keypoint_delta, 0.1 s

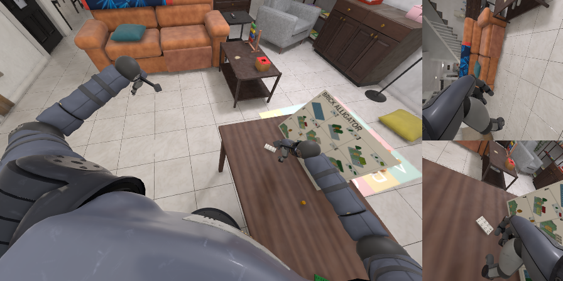R 349 654 333, -8 99 -9, 25 10 96, 27, tips 16 18 106, 16 76 108, 6 44 74, -10 40 67, -21 39 60. L -350 429 567, -57 82 11, -19 0 -98, 34, tips 15 -13 124, 15 -80 125, 6 -44 74, -10 -40 66, -21 -39 59. Base. Camera 731, 0 84 54, 100 0 0

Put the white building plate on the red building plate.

R495519531499504510516499514t500499501i500500500m500500501r500500500l500499499 L500500500t500500500i500500500m500500500r500500500l499500500 B500500500
